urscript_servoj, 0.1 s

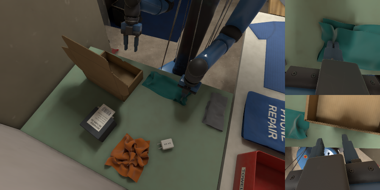R joints 13 -13 137 11 -101 -21, 405 -248 151, 42 10 -90, 22 -98 0, 44. L joints -16 8 95 0 -103 10, 469 103 25, 0 0 -100, -10 -100 0, 2. Torso joints 703. Base. Camera 889 78 702, -41 -23 -88, -45 89 -2
servoj([0.2297, -0.2280, 2.3951, 0.1922, -1.7622, -0.3708]) # right
rq_move(137) # right
servoj([-0.2817, 0.1416, 1.6560, 0.0002, -1.7996, 0.1826]) # left
rq_move(249) # left
set_torso([0.703])
set_base([0.000, 0.000, 0.0000])

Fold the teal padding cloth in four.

servoj([0.2291, -0.2279, 2.3938, 0.1919, -1.7610, -0.3707]) # right
servoj([-0.2844, 0.1454, 1.6778, 0.0008, -1.8257, 0.1861]) # left
rq_move(255) # left
set_base([0.000, 0.000, -0.0003])
